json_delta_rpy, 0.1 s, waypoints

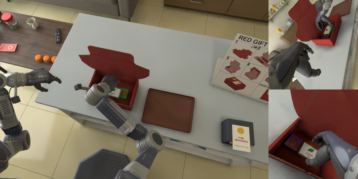R 524 11 79, 1 0 -100, 100 0 1, 64, tips 15 7 124, 21 86 125, 4 86 126, -12 87 122, -27 88 109. L 444 269 153, 10 -10 -99, -70 70 -15, 41, tips 15 -8 124, 15 -85 125, 7 -44 74, -10 -40 66, -21 -39 59. Base. Camera 202 -251 952, 37 14 -92, 26 -96 -4

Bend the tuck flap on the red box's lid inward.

{"right": {"position": {"x": -16.0, "y": -56.1, "z": 60.0}, "rotation": {"roll": 0.0, "pitch": 0.1, "yaw": 0.0}, "grip": 0.67, "thumb": {"thumb_x": 0.3, "thumb_y": -0.7, "thumb_z": 0.0}, "index": {"index_x": 0.0, "index_y": 0.5, "index_z": 0.0}, "middle": {"middle_x": 0.0, "middle_y": 0.2, "middle_z": 0.0}, "ring": {"ring_x": 0.0, "ring_y": 0.2, "ring_z": 0.0}, "little": {"little_x": 0.1, "little_y": -0.8, "little_z": 0.0}}, "left": {"position": {"x": 0.1, "y": -0.4, "z": 0.2}, "rotation": {"roll": -0.3, "pitch": 0.1, "yaw": -0.5}, "thumb": {"thumb_x": 0.1, "thumb_y": -0.1, "thumb_z": 0.0}, "index": {"index_x": -0.5, "index_y": 0.8, "index_z": -0.2}, "middle": {"middle_x": 0.0, "middle_y": 0.7, "middle_z": -0.6}, "ring": {"ring_x": 0.0, "ring_y": 0.1, "ring_z": -1.3}, "little": {"little_x": -0.3, "little_y": 0.0, "little_z": -0.6}}, "base": {"forward": 0.2, "left": 0.2, "turn_left": 0.0}}
